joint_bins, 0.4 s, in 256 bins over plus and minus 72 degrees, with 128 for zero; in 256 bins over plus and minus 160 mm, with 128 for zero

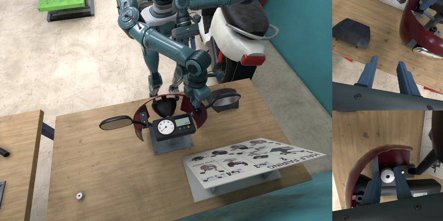R joints 73 16 -65 46 -116 85 -65, 645 -173 218, 12 6 -99, 99 1 12, 24. L joints 79 2 -95 106 -141 96 101, 428 -82 258, 64 -3 -77, -5 -100 0, 36. Torso joints 482. Base. Camera 904 -435 786, -43 21 -88, 43 90 1

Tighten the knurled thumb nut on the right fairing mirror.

124 127 138 130 120 132 207 47 128 128 128 128 128 128 128 84 128 128 128 128
